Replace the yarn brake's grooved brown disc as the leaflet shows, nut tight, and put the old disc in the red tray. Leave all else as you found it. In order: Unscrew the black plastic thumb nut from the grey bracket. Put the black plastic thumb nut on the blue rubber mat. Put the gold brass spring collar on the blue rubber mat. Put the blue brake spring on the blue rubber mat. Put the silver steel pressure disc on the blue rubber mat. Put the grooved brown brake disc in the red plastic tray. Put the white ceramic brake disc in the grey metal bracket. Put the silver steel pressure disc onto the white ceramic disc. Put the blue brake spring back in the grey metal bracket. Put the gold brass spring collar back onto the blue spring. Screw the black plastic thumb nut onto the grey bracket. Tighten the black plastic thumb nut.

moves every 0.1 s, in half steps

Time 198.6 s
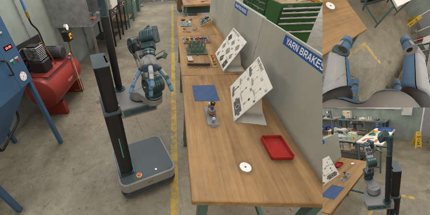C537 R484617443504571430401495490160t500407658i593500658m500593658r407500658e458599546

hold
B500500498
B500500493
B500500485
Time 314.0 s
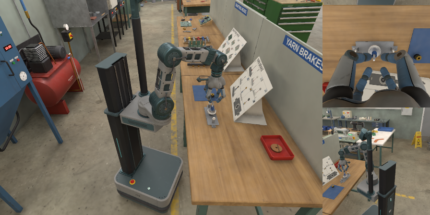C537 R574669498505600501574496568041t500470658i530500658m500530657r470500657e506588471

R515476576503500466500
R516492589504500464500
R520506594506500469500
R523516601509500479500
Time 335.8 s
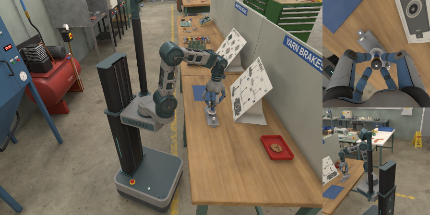C537 R573676495500600500516500401042t500469657i530500657m500530657r470500657e508587473

R500500500500386500500
R500500500500386500500
R500500500500384500500
R500500500500384500500
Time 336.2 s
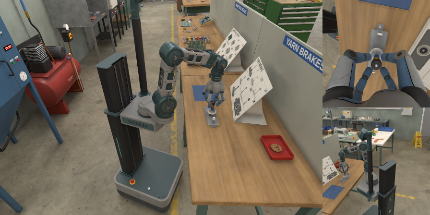C537 R573676495500600500584500446042t500469657i530500657m500530657r470500657e508587473

R500500500500386500500
R500500500500386500500
R500500500500384500500
R500500500500384500500
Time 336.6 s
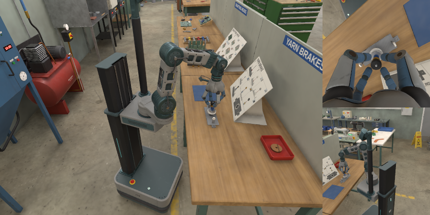C537 R573676495500600500597500526042t500469657i530500657m500530657r470500657e508587473

R500500500500386500500
R500500500500386500500
R500500500500386500500
R500500500500384500500
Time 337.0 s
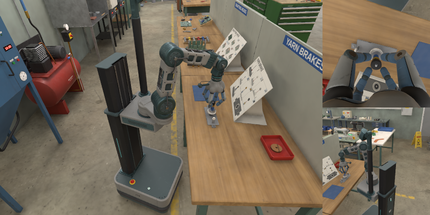C537 R573676495500600500546500589042t500469657i530500657m500530657r470500657e509588472

R500500500500384500500e500506494
R500500500500386500500
R499500498500386500500
R501500502500384500500
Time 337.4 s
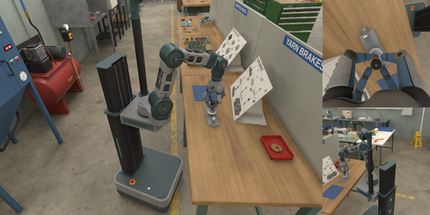C537 R573676495499600500465500594042t500469657i530500657m500530657r470500657e509588472

R500500500499384498500
R499498498501386497500
R499500498500386500500
R500500500500386500500
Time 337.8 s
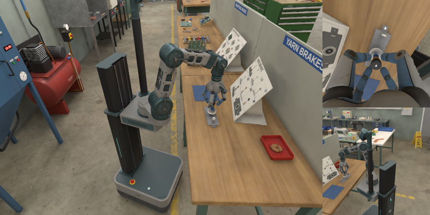C537 R573676495500600500407500537042t500469657i530500657m500530657r470500657e509588471

R501500502500392500500
R500500500500432500500
R500500500500474500500
hold
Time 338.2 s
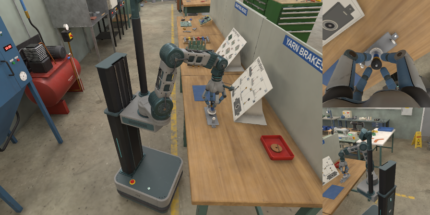C537 R573676495500600500400500496042t500469657i530500657m500530657r470500657e509588472

hold
Rt500504500i495500500m500495500r504500500
R500500500500502500500
R500500500500504500500i495500500m500495500r504500500
Rt500504500i495500500m500495500r504500500
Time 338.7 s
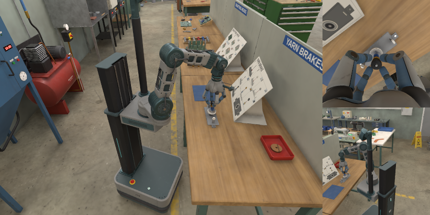C537 R573676495500600500400500498034t500473657i526500657m500526657r473500657e509588472

R500500500500504500500t500504500i495500500m500495500r504500500
Rt500504500i495500500m500495500r504500500
R500500500500506500500t500504500i499500500m500499500r504500500
R500500500500514500500t500504500r505500500
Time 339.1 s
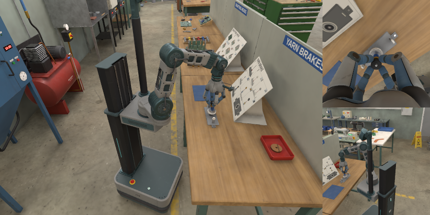C537 R573676495500600500400500501027t500477657i523500658m500523658r477500657e509588472

R500500500500550500500t500502499i493500497m500493497r505500498
R500500500500588500500t500507496i484500493m500484493r513500494
R499500498500610500500t500510494i479500489m500479489r517500490
R500500500500614500500t500512494i478500489m500478489r519500490
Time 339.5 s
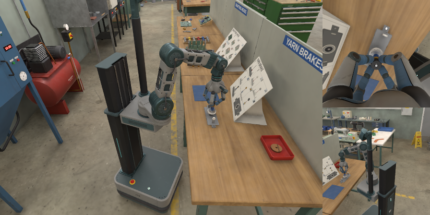C537 R573676495500600500415500552024t500478656i521500657m500521657r479500657e508588472

R500500500500612500500t500513493i477500487m500477487r521500488
R500498500500612500500i476500487m500476487r522500488
R500498500500612500500
R500498500500614500500e501504497
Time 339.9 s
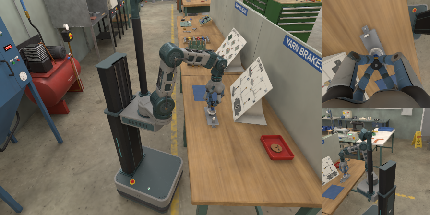C537 R573676495500600500479500598023t500479656i521500657m500521657r479500657e508588472

R500498500500614500500
R500498500500612500500
R500500500501612502500
R500498500501612502500
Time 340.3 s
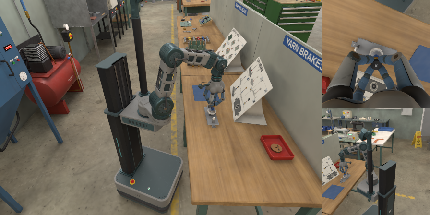C537 R573676495500600500557500582023t500479656i521500657m500521657r479500657e509588472

R500498500500612500500
R500500500500614500500
R500498500500614500500
R500498500500612500500
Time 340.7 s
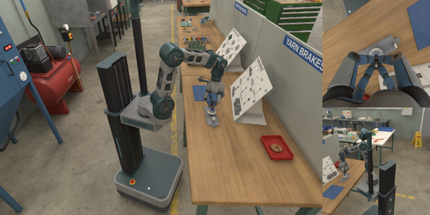C537 R573676495500600500599500514023t500479656i521500657m500521657r479500657e509588472

R500500500500612500500
R500500500500612500500
R500498500501612502500
R500498500501612502500
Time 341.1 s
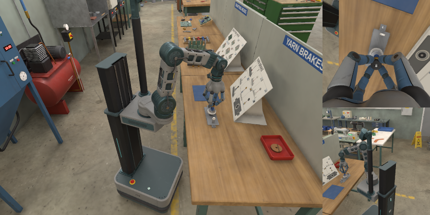C537 R573677495500600500579500438023t500479656i521500657m500521657r479500657e509587473

R500500500500614500500e498504496
R500500500500614500500
R500498500500612500500
R500500500500612500500
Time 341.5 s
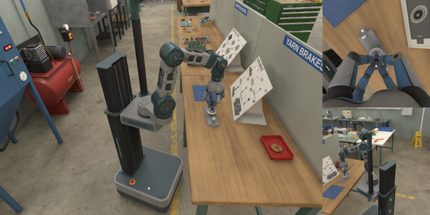C537 R573677495500600500509500400023t500479656i521500657m500521657r479500657e509588473

R500498500500612500500
R500498500500614500500
R500500500500614500500
R500500500500606500500
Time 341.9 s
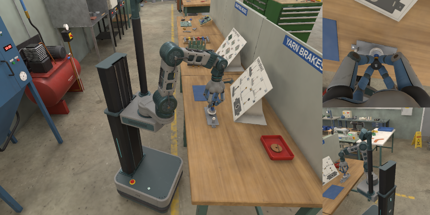C537 R573677495500600500433500426023t500479656i521500657m500521657r479500657e509587473

R500498500500566500500
R500498500500526500500
Rt500510496i479501490m501480490r519501490
Rt500508497i483501492m501483492r516501492
